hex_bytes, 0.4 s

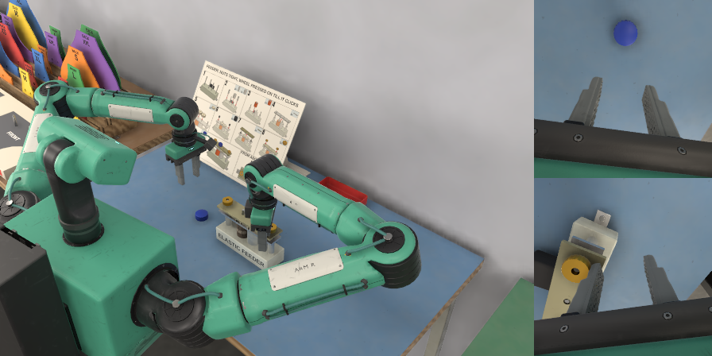R -4 942 1020, 1 100 1, -15 1 -99, 46. L -224 939 1283, 0 100 0, -69 0 -73, 46. Base. Camera 1924, 0 59 81, 100 0 0

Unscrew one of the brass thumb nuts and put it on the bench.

8E074080B7EC7FAB8B95A80D7EF8068008008009617FE7FB7FE
